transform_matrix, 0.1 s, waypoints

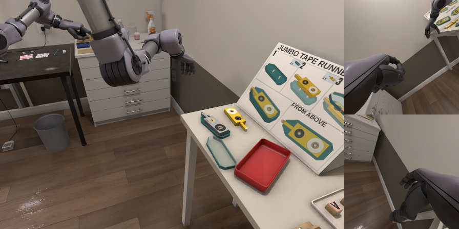R 467 -388 88, 2 3 -100, 95 -31 1, 76, tips 15 1 124, 25 92 125, 5 92 126, -15 93 122, -37 92 108. L 539 137 178, 18 -29 -94, -49 80 -34, 0, tips 33 -78 94, 26 -110 122, 5 -40 64, -11 -37 59, -27 -36 54. Base. Camera -448 -578 518, 79 19 -58, 24 -97 0
right matrix: 0.305 0.952 0.016 0.467 0.952 -0.306 0.031 -0.388 0.034 0.006 -0.999 0.088; gripper: 0.076; thumb: 0.015 0.001 0.124; index: 0.025 0.092 0.125; middle: 0.005 0.092 0.126; ring: -0.015 0.093 0.122; little: -0.037 0.092 0.108
left matrix: -0.852 -0.492 0.177 0.539 -0.523 0.801 -0.292 0.137 0.002 -0.341 -0.940 0.178; gripper: 0.000; thumb: 0.033 -0.078 0.094; index: 0.026 -0.110 0.122; middle: 0.005 -0.040 0.064; ring: -0.011 -0.037 0.059; little: -0.027 -0.036 0.054
base: 0.000 0.000 0.000

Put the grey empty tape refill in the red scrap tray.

right matrix: 0.455 0.890 0.023 0.387 0.889 -0.456 0.047 -0.451 0.052 -0.001 -0.999 0.078; little: -0.037 0.091 0.109
left matrix: -0.852 -0.492 0.177 0.539 -0.523 0.801 -0.291 0.136 0.001 -0.341 -0.940 0.177; thumb: 0.032 -0.078 0.094; ring: -0.011 -0.038 0.059
base: 0.001 0.000 0.000
